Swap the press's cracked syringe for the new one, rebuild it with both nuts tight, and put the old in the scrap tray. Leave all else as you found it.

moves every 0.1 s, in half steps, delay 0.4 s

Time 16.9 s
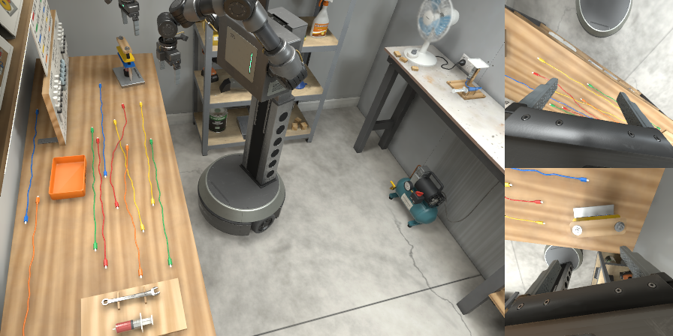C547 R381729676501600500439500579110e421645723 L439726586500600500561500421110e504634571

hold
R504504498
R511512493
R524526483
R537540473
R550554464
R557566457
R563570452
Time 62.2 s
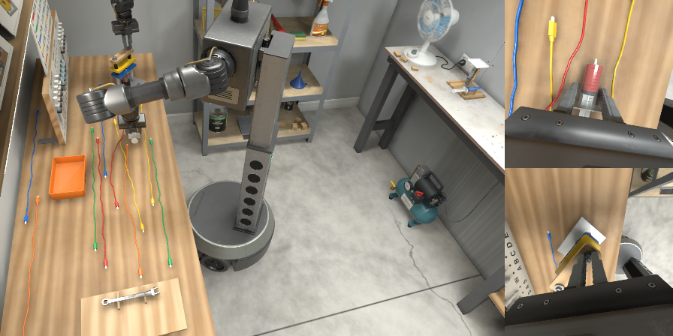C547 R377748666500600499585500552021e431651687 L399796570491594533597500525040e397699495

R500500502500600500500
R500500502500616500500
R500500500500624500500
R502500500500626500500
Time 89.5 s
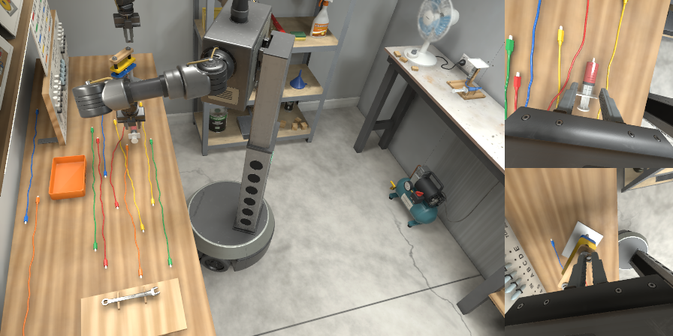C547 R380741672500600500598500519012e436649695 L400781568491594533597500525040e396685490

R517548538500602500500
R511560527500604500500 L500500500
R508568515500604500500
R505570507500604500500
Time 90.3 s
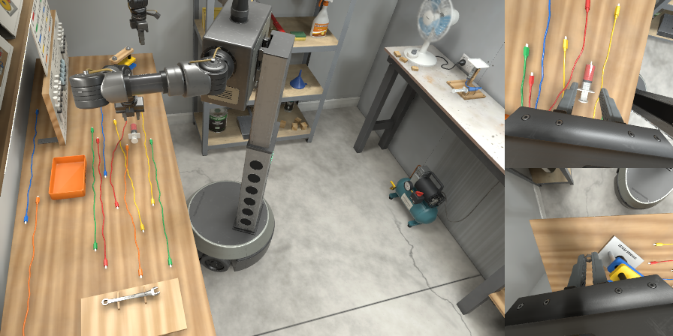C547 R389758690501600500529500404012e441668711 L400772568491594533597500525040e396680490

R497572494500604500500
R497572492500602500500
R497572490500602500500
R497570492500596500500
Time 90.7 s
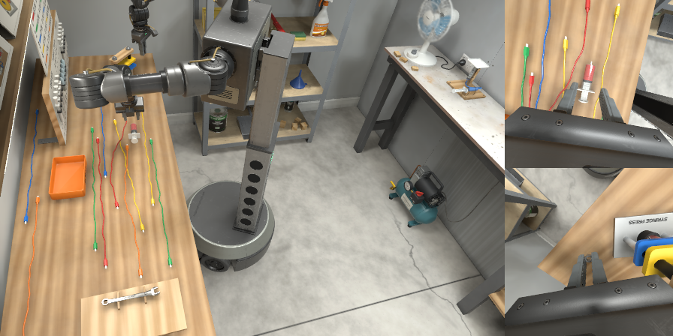C547 R388772689500600500457500410012e440680710 L400772568491594533597500525040e396680490

R497562494500570502500
R498552496500538502500
R500536500500516500500
R500522500500506500510
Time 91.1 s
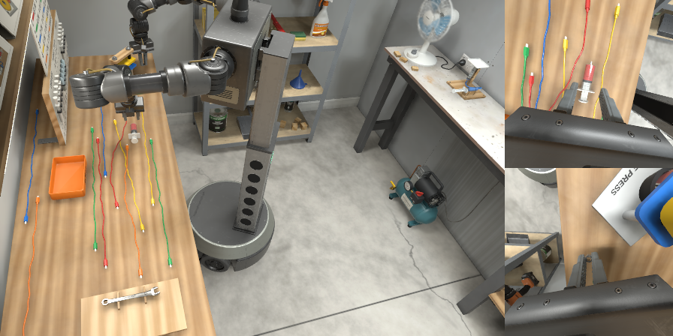C547 R388787688501600500407501462012e439694707 L400772568491594533597500525040e396680490

R500510500500500500509
hold
hold
hold
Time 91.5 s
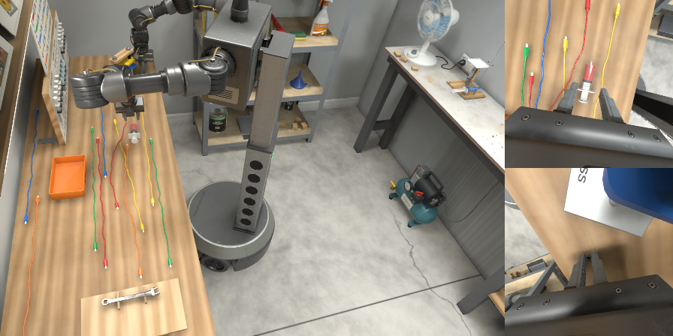C547 R388797687500600500401500487012e438700705 L400772568491594533597500525040e396680490

hold
R500486500
R500468500500504500503
R500440500500520500500
R502418500500538500500e505450522
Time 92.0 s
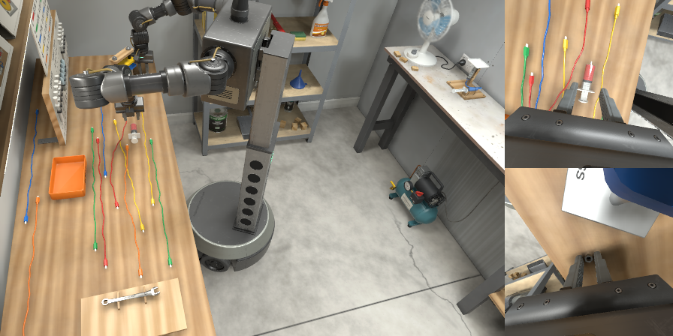C547 R388798687500600500401500487021e438701704 L400772568491594533597500525040e396680490

R500398500500556500500e505428522
R500388498500568500500e502410516
R500382496500574500500e501402510 Le500502500
R497380492500576500500e500396498
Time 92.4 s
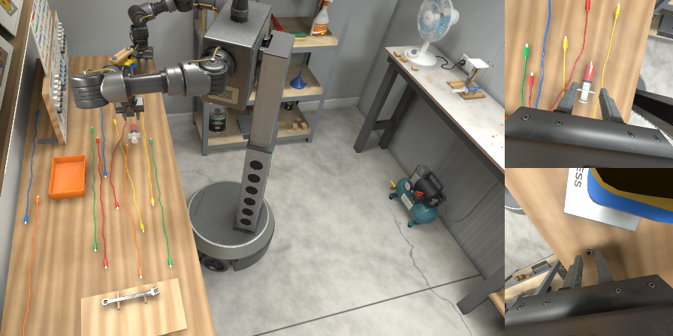C547 R387790687500600500400500496024e439697706 L400773568491594533597500525040e396680490

R494384483500578498500e496398486
R488386471500578498500e493398473
R478402450498578498500e482410454
R467420429500580500500e474414431
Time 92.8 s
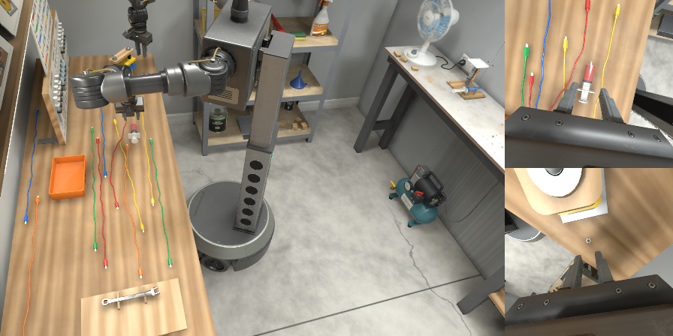C547 R387767687499600500409499542024e440680710 L400772568491594533597500525040e396681490

R459442410500580500500e462442416
R456464401500578500500e457470411
R451482393498576500500e452492403
R451492395500574500500e454508399
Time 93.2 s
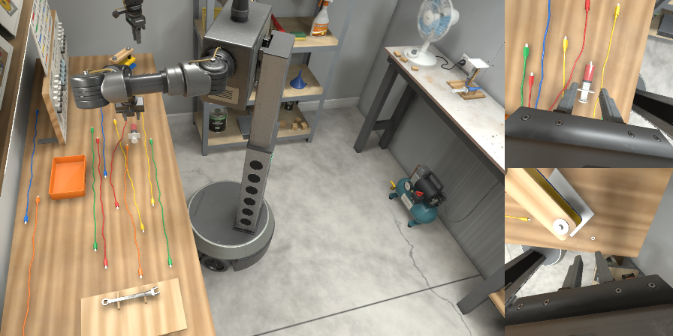C547 R383743677500600500452500588024e437656701 L400772568491594533597500525040e396681490

R456498403500568500500e460518404
R462500416498560500500
R473500441498544500500
R484500464500528500500
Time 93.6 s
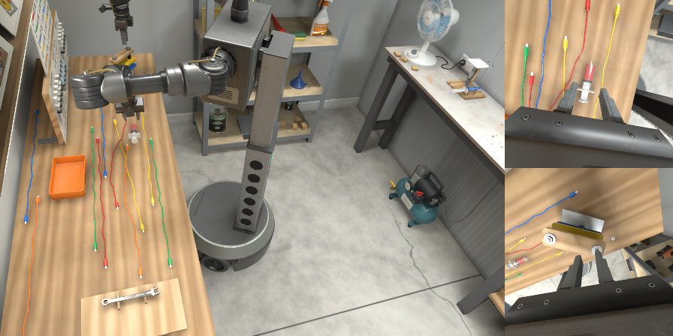C547 R374738656500600500505500600024e428653681 L400772568491594533597500525040e396681490

R494500483500512502500
hold
hold
R500500502500500500500
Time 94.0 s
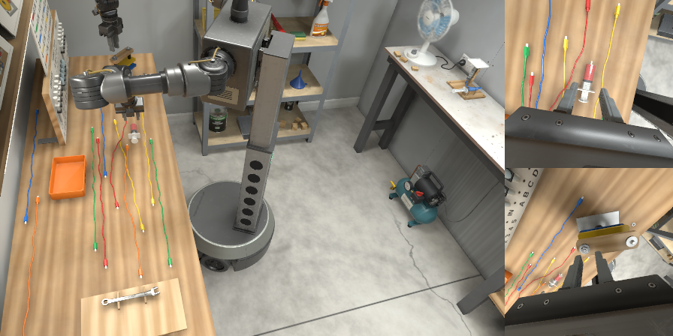C547 R368738642500600500537500593024e423656667 L400773567491594533597500525040e396681490

hold
hold
R500508500
R498518500
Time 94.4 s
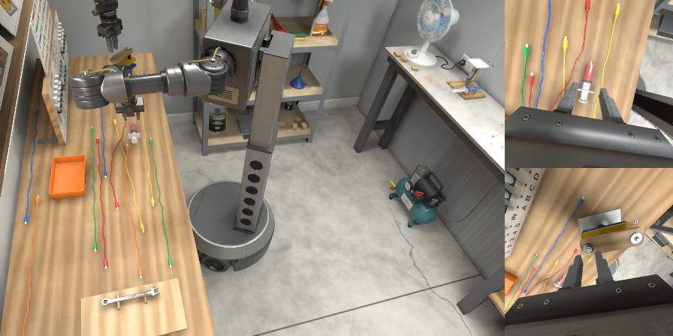C547 R368738642500600500539500592024e423657667 L400772568491594533597500525040e396681490

R498532500
R498542500500498500500
R500538500
R500526500
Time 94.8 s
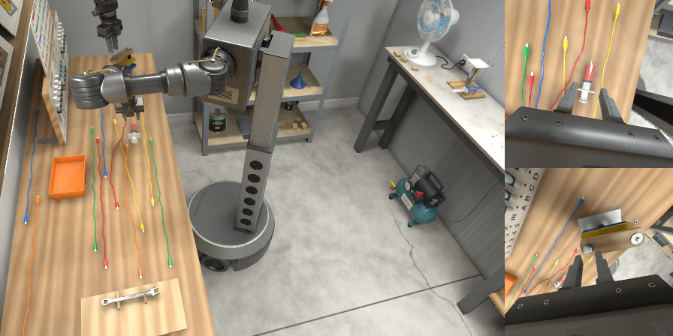C547 R367740642500600500539500592024e423658666 L400772568491594533597500525040e396681490

R500514500
hold
R500500500
R500500500500500500484
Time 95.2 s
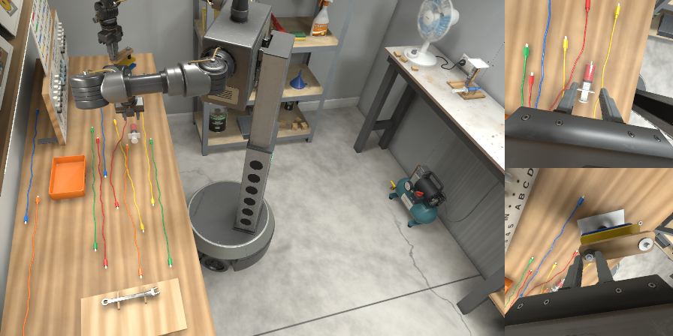C547 R367747642500600500538500593024e422663667 L400773568491594533597500525040e396681490

hold
hold
hold
hold
R500500498500500500495
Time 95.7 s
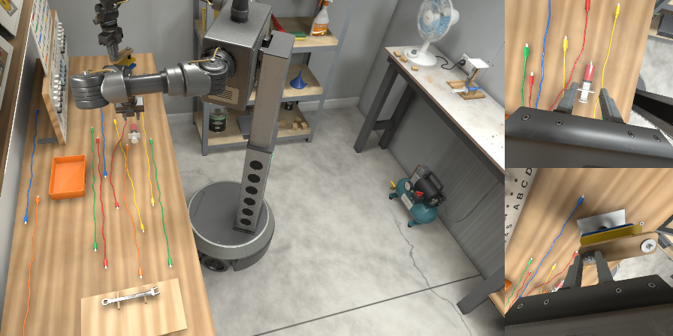C547 R367748642500600500538500593024e421663666 L400772568491594533597500525040e396681490

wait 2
R500500498500472500500
R500500498500438500500
R500500498500408500500e503476494
R500500498500390500500
R500500498500380500500
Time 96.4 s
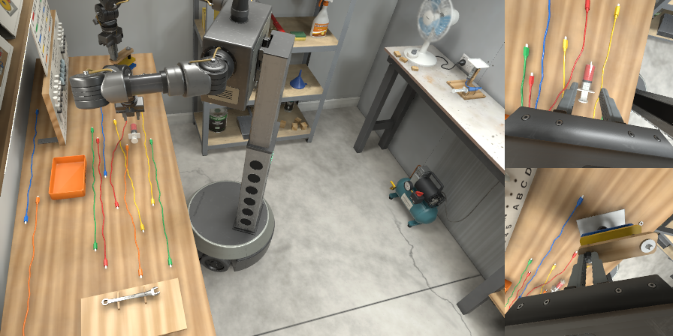C547 R367748642500600500537500593012e421663666 L400772568491594533597500525040e396681490

R500500500500376500500
R500500500500376500500e502490496
R500500500502376500500e502498502
R500500500502378500500e500502500
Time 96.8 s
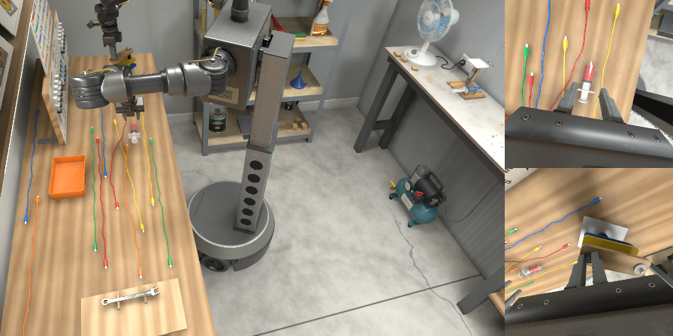C547 R367748642500600500481500598012e422659665 L400772568491594533597500525040e396681490

R500500500500378500500
R500500500500376500500e502494498
R500500500500378500500e500500498
R498500500500378500500e500504502
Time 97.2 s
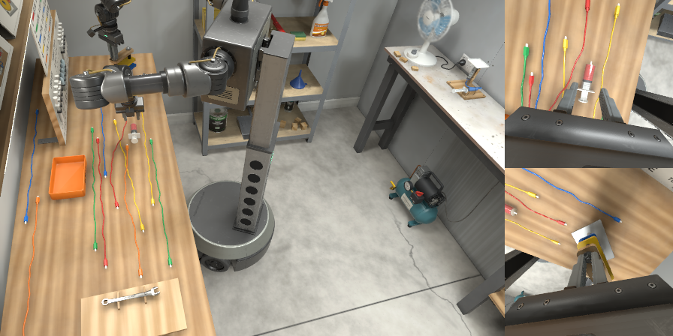C547 R367748642500600500407500538012e422657664 L400772568491594533597500525040e396681490

R498500500500376500500e500502500
R498500500500378502500e498502498
R498500500500378502500e500498502
R498500500500376500500e502496502
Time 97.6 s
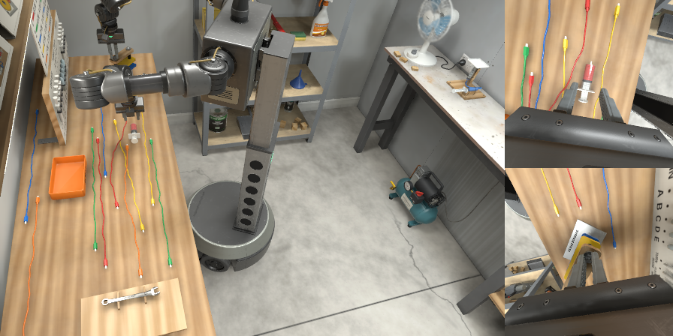C547 R367748642501600500412500453012e422656664 L400772568491594533597500525040e396681490

R498500500500376500500e500500500
R498500498500378500500e500502502
R498500498500378500500e500502502
R498500498500378500500e500502502
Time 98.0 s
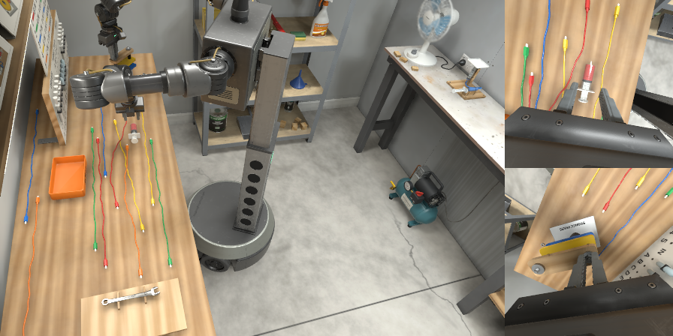C547 R367748642500600500480500402012e423656664 L400772568491594533597500525040e396681490

R498500498500378500500e500502502
R498500498500378500500e500502502
R498500498500376500500e500500500
R498500498500384500500e502496502
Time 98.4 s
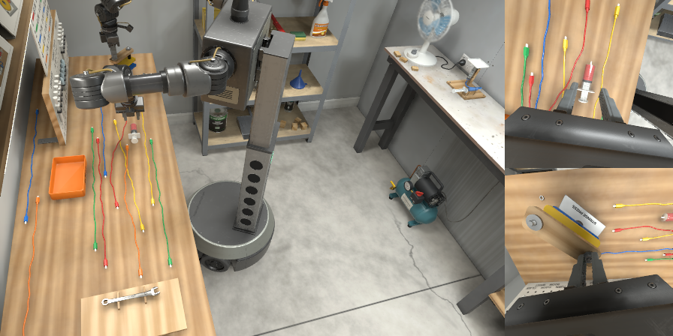C547 R367748642500600500563500422012e422656664 L400772568491594533597500525040e396681490

R500500498500394500500
R500500498500414500500
R500500498500436500510
R500500498500464500508
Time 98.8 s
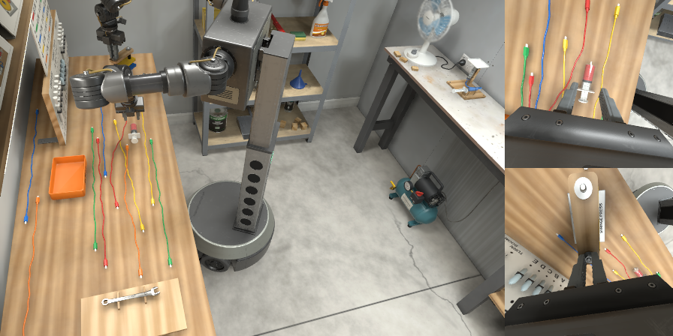C547 R367748642500600500600500497012e423656664 L400772568491594533597500525040e396681490

hold
hold
R500498500500508500500
R500498502500536500500
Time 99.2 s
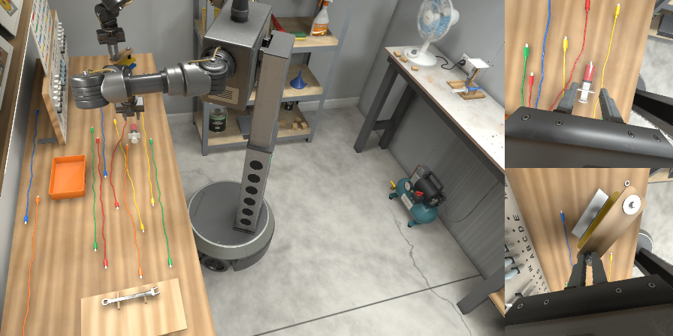C547 R367748642500600500586500551016e423653663 L400772568491594533597500525040e396681490

R500500502500570500500
R500500500500600500500
R500502500500616500500
R500500500500624500500
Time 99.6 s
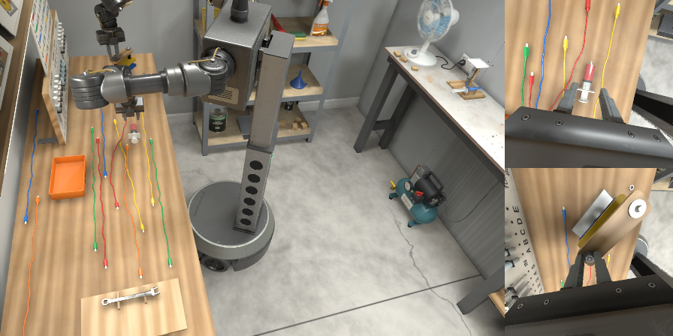C547 R367748642500600500587500549020e423654663 L400772568491594533597500525040e396681490

R502500500500626500500
R502500500500626500500
R502500502500624500500e498512504
R500500500500624500500e502498504
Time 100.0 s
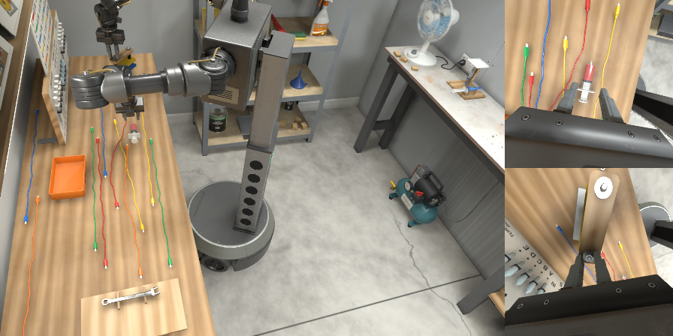C547 R367748642500600500598500479020e422659665 L400772568491594533597500525040e396681490

R500498500500626502500e500498502
R500500498500626500500e500502500
R500500500500626500500e500500498
R500500502500624500500e502494502
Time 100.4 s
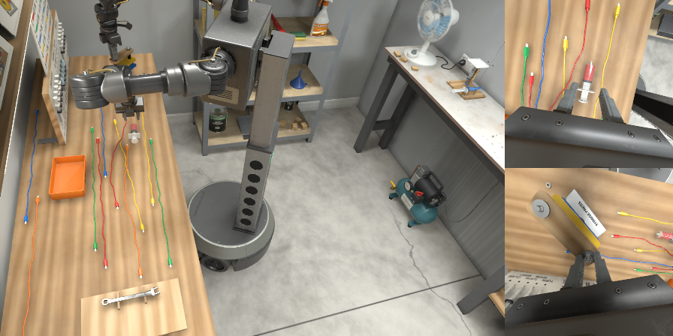C547 R367748642500600500545500411020e422662666 L400773568491594533597500525040e396681490

R502500500500626500500e500498500
R502500500500626500500e500502502
R500500500500626500500e500502500
R500500500500626500500e502498504
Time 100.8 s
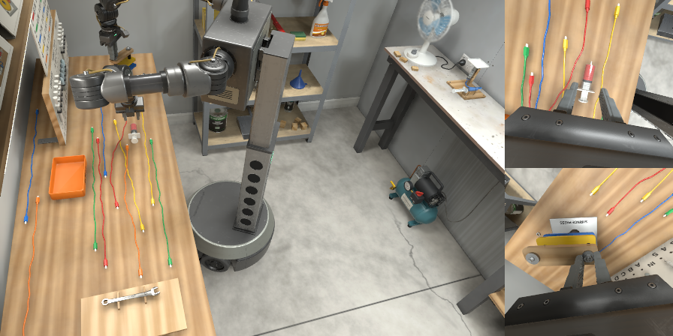C547 R367748642500600500458500409020e422662666 L400772568491594533597500525040e396681490

R500500500500626500500e500500500
R500500500500624500500e500500500
R500500500500626500500e500500500
R500500500500624500500e500500500
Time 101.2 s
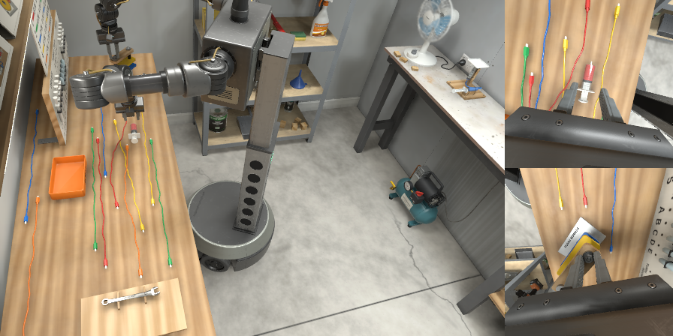C547 R367748642500600500407500464020e422662666 L400773568491594533597500525040e396681490

R502500500500626500500e500500500
R502500500500626500500e500498498
R500498500500616500500
R500498500500576500500
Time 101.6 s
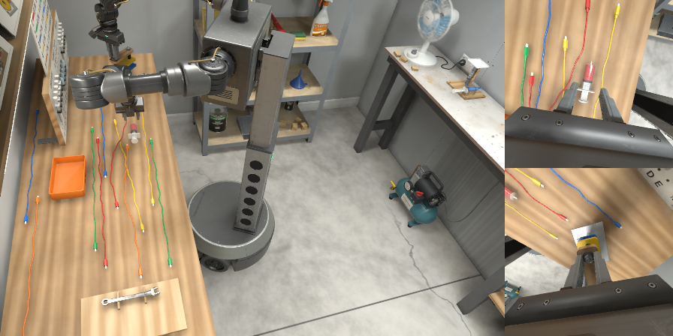C547 R367748642500600500414500551020e422662666 L400772568491594533597500525040e396681490

R500500500500532500500
hold
hold
R502500502
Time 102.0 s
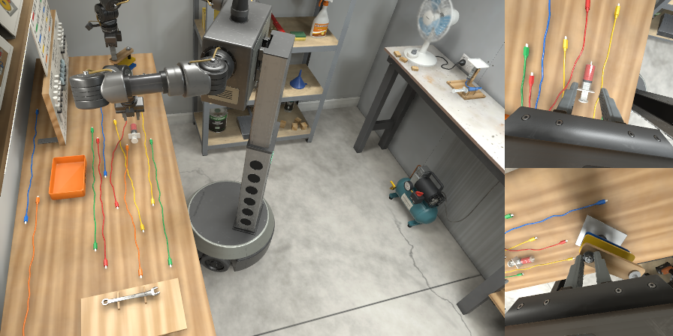C547 R367748642500600500492500600020e421663666 L400772568491594533597500525040e396681490

R504500502500500500488
R502500502
hold
hold
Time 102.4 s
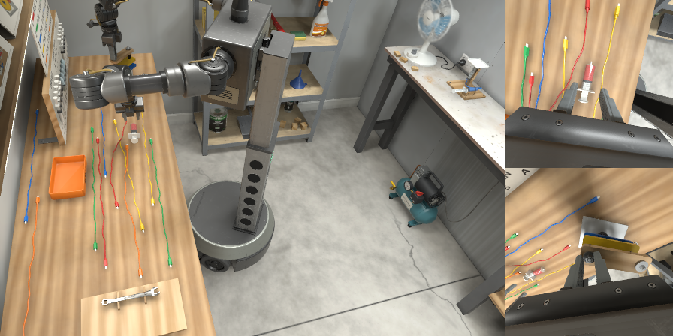C547 R367748642500600500497500600020e421663666 L400772568491594533597500525040e396681490

R500500500500494500500
R500500500500470500495
R500500500500440500500e504480498
R500500500500410500500
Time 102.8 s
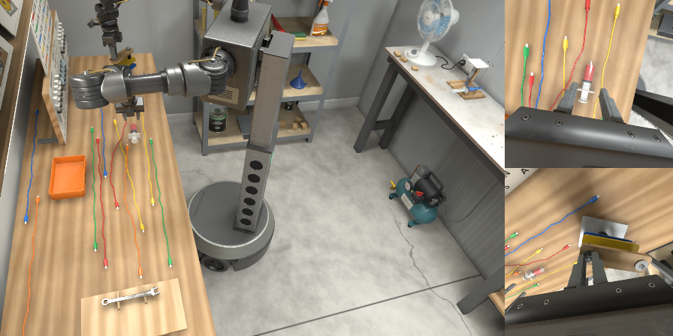C547 R367748642500600500498500600012e421663667 L400772568491594533597500525040e396681490

R500500500500388500500
R500500500500380500500
R500500500500376500500
R500500500500376500500e501490494
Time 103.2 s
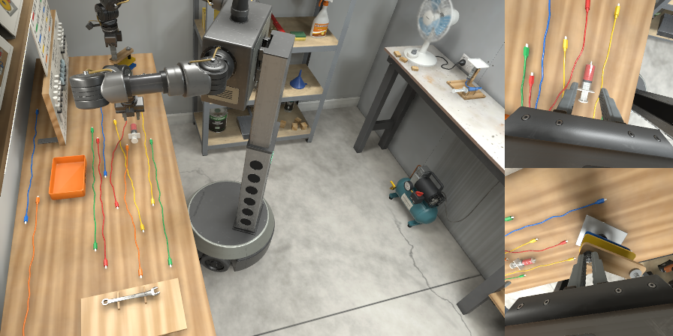C547 R367748642500600500460500592012e422660666 L400772568491594533597500525040e396681490

R500500498500378500500e502498502
R500500498500376500500e500502500
R502500498500376500500e500500500
R502500498500378500500e500500500
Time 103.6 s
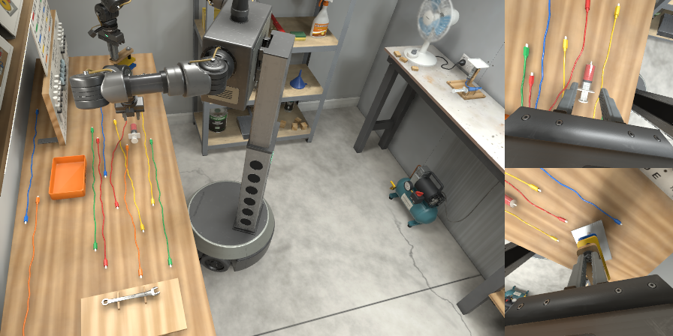C547 R367748642500600500404500529012e423656665 L400773568491594533597500525040e396681490

R502500498500376500500e502496502
R502500500500376500500e500498500
R502500500500376500500e500500500
R502500500500376500500e500500500
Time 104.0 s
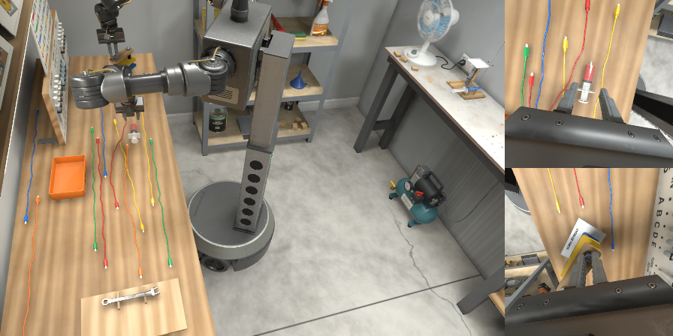C547 R367748642500600500416500445012e423656665 L400772568491594533597500525040e396681490

R502500500500378500500e500500500
R502500500500376500500e500500500
R502500500500376500500e500500500
R502500500500376500500e500500500
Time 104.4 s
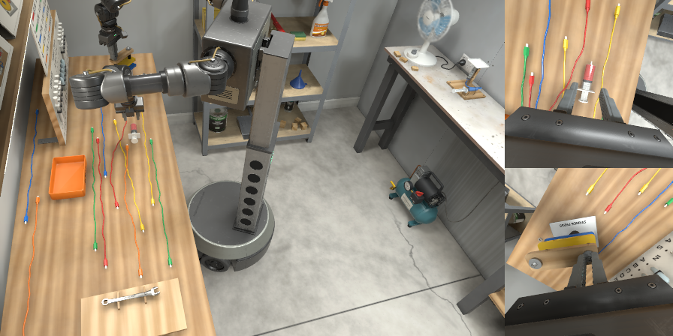C547 R367748642500600500490500401012e423656664 L400773568491594533597500525040e396681490

R502500500500378500500e500500502
R502500502500378500500e500500502
R502500502502376500500e500502502
R502500502502384500500
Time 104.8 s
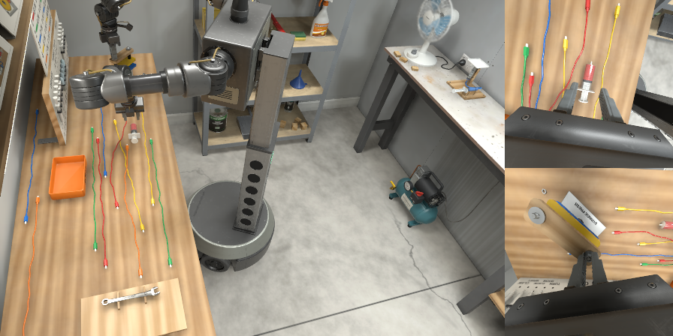C547 R367748642500600500571500429012e423656664 L400772568491594533597500525040e396681490

R502500502500394500500
R500500502500414500500
R500500502500436500510
R500500502500464500508
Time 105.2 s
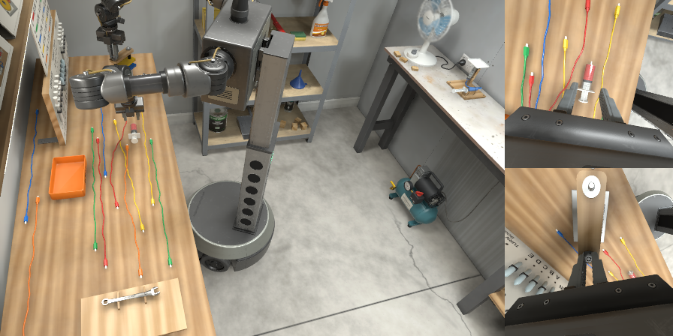C547 R367747642500600500600500506012e423655664 L400772568491594533597500525040e396681490

hold
hold
R500498500500506500500
R500498498500536500500
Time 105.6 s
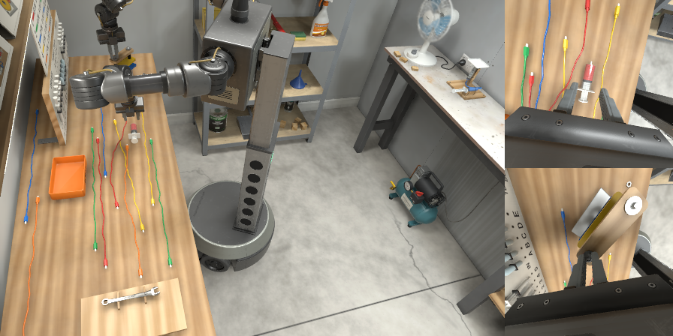C547 R367747642500600500585500552021e423652663 L400772568491594533597500525040e396681490

R500500500500572500500
R500502500500600500500
R500500502500616500500
R502500500500624500500
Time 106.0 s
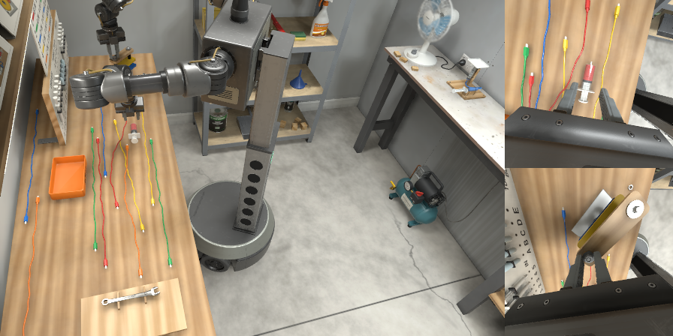C547 R367747642500600500590500544020e423653663 L400772568491594533597500525040e396681490

R500498500500624500500
R502500500500624500500
R500500500500626500500e496518502
R500500500500626500500e498506498
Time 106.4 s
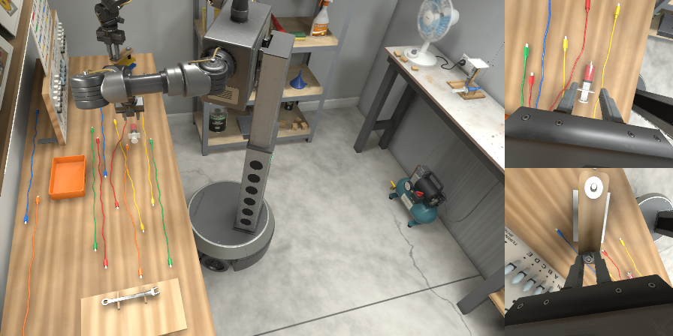C547 R367747642500600500595500468020e422658665 L400772568491594533597500525040e396681490

R500500500500626500500e500500498
R502500500500624500500e500500500
R502500500500624500500e500500500
R500500500500624500500e502496502
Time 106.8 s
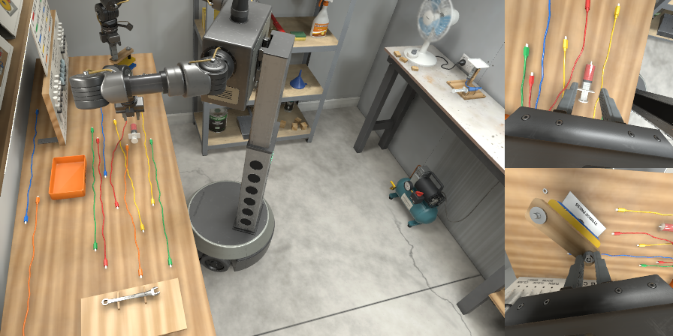C547 R367747642500600500544500410020e422662666 L400772568491594533597500525040e396681490

R500500500500626500500e500500500
R500498500500626500500e500502500
R500500500500626500500e500500500
R500500500500626500500e500502500
